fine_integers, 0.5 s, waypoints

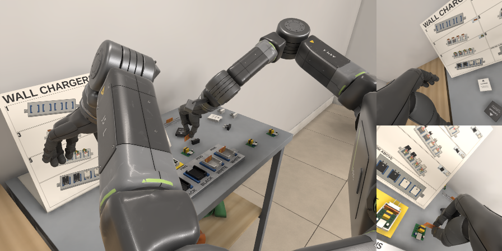R 542 -160 76, 4 -9 -100, 93 -37 7, 0, tips 15 38 124, 17 51 125, 7 44 67, -10 41 60, -21 41 54. L 567 239 208, 0 0 -100, -100 0 0, 96, tips 15 12 123, 21 -106 124, 4 -106 125, -13 -107 122, -28 -104 102. Base. Camera 232 551 525, 35 -80 -48, -91 -42 3
54168,-15976,7557,25262,17035,-264,0,1513,3765,12430,1725,5051,12541,670,4373,6690,-970,4109,5954,-2145,4069,5404,56731,23864,20827,22208,-22190,-43,9600,1506,1198,12309,2108,-10566,12423,399,-10620,12530,-1252,-10688,12155,-2813,-10438,10221,0,0,0

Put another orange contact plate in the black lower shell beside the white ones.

47826,-5611,6800,25244,16544,-504,0,1605,4328,12285,1781,4567,12369,668,4374,6680,-978,4123,5922,-2137,4040,5441,56734,24007,20810,22212,-22193,-35,9600,1506,1198,12309,2108,-10566,12423,399,-10620,12530,-1252,-10688,12155,-2813,-10438,10221,2,1,-1
